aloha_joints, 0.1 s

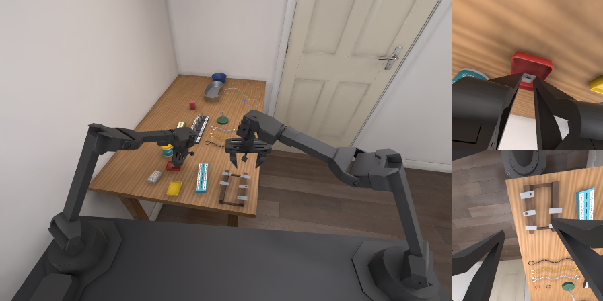R joints 56 37 51 0 93 54, 351 -32 189, -1 -1 -100, -4 100 -1, 66. L joints 32 42 80 -22 76 134, 479 295 27, -2 45 -89, -100 -5 0, 16. Camera -126 6 730, 71 5 -70, 8 -100 0
[0.561, 0.725, 1.392, -0.391, 1.323, 2.336, 0.24, 0.985, 0.649, 0.890, -0.001, 1.615, 0.946, 1.00]

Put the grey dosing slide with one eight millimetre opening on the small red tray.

[0.561, 0.732, 1.395, -0.393, 1.311, 2.339, 0.22, 0.985, 0.649, 0.890, -0.001, 1.615, 0.946, 1.00]
